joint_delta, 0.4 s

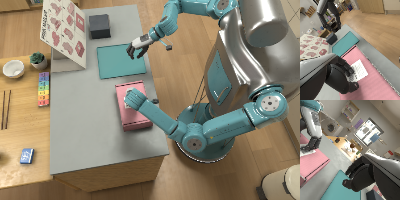R joints 53 51 -47 135 26 -86 59, 494 -199 985, 27 2 -96, 96 6 27, 14, tips 15 32 124, 21 61 125, 4 61 125. L joints 61 7 -41 76 58 -90 -37, 535 18 907, -1 11 -99, -14 98 11, 27, tips 15 -25 124, 21 -66 125, 4 -69 126. Torso joints 286. Base. Camera 581 501 1907, -11 -44 -89, -98 18 4

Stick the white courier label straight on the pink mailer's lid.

R500500500500500500500499t500500500i500500500 L475537463589519502563502t500500500i500498500m500496502
